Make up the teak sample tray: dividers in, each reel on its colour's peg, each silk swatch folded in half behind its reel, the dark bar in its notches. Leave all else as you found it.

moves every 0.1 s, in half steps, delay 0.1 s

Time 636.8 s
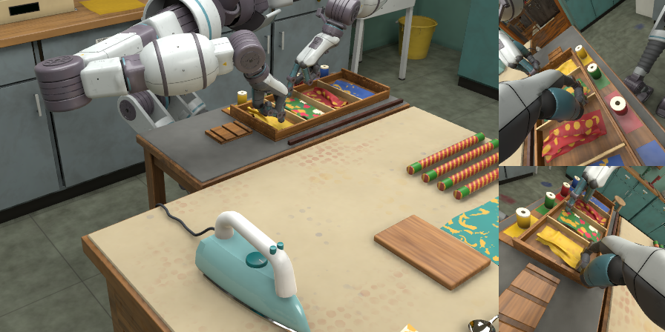C531 R510693627489599492579514560000t544596617i540636650m507549580e389646590 L548692693511599508578487561000t545404617i540364650m507450580e618628800

R502506501 L498506499
R500506500
R500506500 L500504500
L502504501
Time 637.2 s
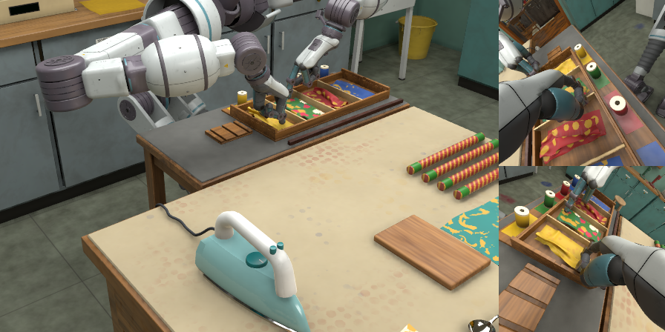C531 R510694627489599492579514560000t544596617i540636650m507549580e389646590 L547693693511599508578487560000t545404617i540364650m507450580e618628800

R500502500
hold
hold
R499500497 L502500501
R497500495 L506500500
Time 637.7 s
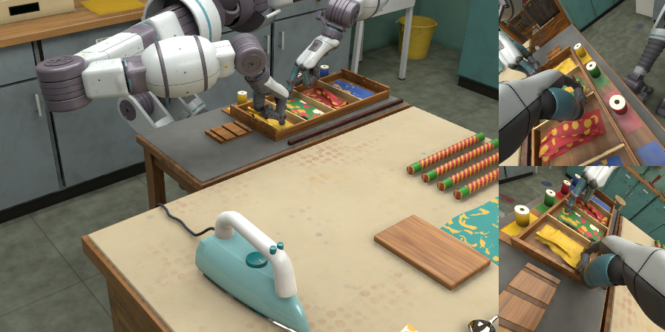C531 R510694627489599492579514560000t544596617i540636650m507549580e389646590 L548693693511599508578487560000t545404617i540364650m507450580e618629800

R497500495 L510500501
R497500495 L510500501
R495500494 L510500501
R495500494 L508500500
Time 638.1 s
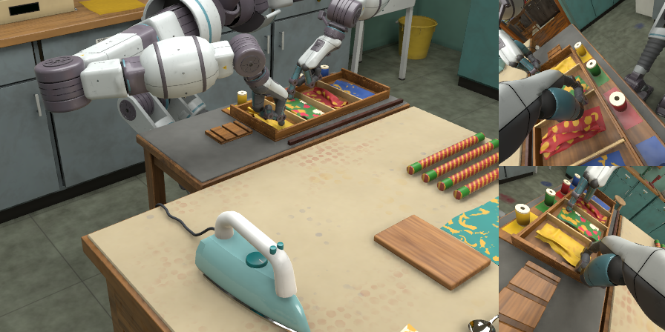C531 R509694626489599492579514560000t544596617i540636650m507549580e388647591 L550693693511599508578487560000t545404617i540364650m507450580e618629801

R495500494 L508500500
R495500494 L508500502
R495500494 L510500503
R497500495 L510500501
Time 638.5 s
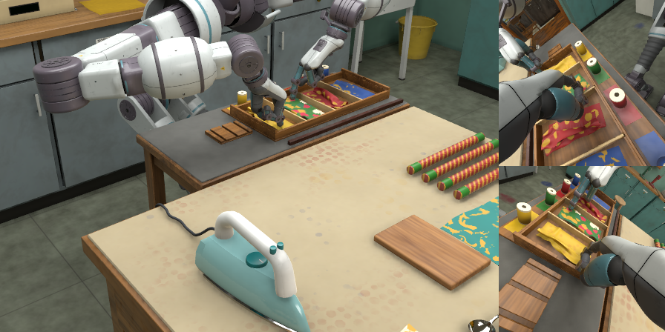C531 R509694625489599492579514560000t544596617i540636650m507549580e387647591 L552693693511599508579487560000t545404617i540364650m507450580e618630803

R497500495 L510500501
R498500493 L508500500
R497500495
L502500501
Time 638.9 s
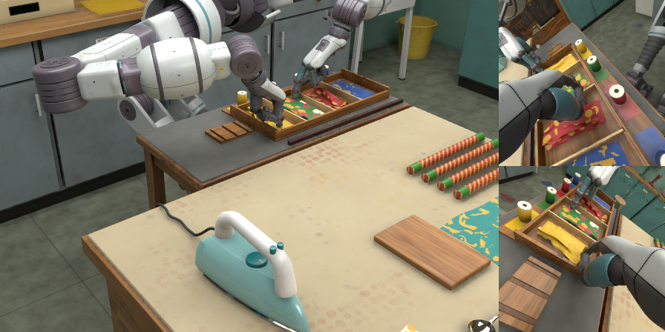C531 R508694624489599492579514560000t544596617i540636650m507549580e386648592 L553693694511599508579487560000t545404617i540364650m507450580e618630804

hold
hold
R501498503 L498498499
R505494506 L494496498
R506496508 L488496498
